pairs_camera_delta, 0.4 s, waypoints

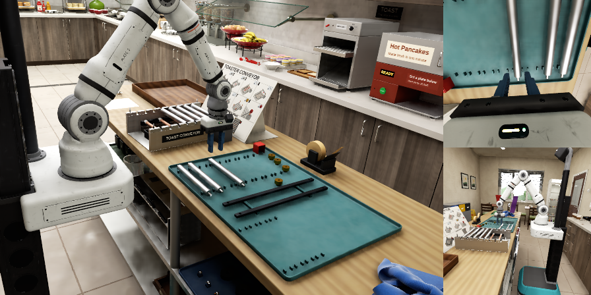R -22 2 1403, -6 92 39, -84 17 -51, 32. Base. Camera 635, 6 -92 -39

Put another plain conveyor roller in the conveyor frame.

position x=+17 y=+24 z=-21 | base forward=+0 left=+0 turn_left=+0.0
